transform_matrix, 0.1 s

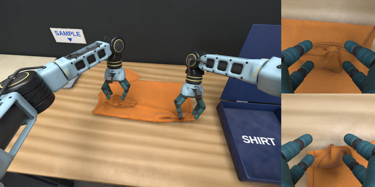R 472 -158 871, -49 0 -87, -1 100 0, 46, tips 19 -31 131, 19 31 131, -19 32 131, -19 -31 131. L 526 156 891, -31 0 -95, -1 100 0, 46, tips 19 31 131, 19 -31 131, -19 -31 131, -19 31 131. Base. Head 6 49. Camera 133 8 1366, 65 7 -75, 10 -100 0
right matrix: -0.870 -0.006 -0.493 0.472 -0.005 1.000 -0.002 -0.158 0.493 0.001 -0.870 0.871; gripper: 0.046; thumb: 0.019 -0.031 0.131; index: 0.019 0.031 0.131; middle: -0.019 0.032 0.131; ring: -0.019 -0.031 0.131
left matrix: -0.951 -0.007 -0.308 0.526 -0.007 1.000 -0.002 0.156 0.308 0.000 -0.951 0.891; gripper: 0.046; thumb: 0.019 0.031 0.131; index: 0.019 -0.031 0.131; middle: -0.019 -0.031 0.131; ring: -0.019 0.031 0.131
base: 0.000 0.000 0.000
head: 0.100 0.850

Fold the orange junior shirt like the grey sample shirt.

right matrix: -0.909 -0.006 -0.416 0.487 -0.005 1.000 -0.002 -0.168 0.416 0.000 -0.909 0.890; index: 0.019 0.032 0.131
left matrix: -0.968 -0.007 -0.250 0.526 -0.006 1.000 -0.005 0.159 0.250 -0.003 -0.968 0.906; thumb: 0.019 0.032 0.131; index: 0.019 -0.032 0.131
head: 0.101 0.851
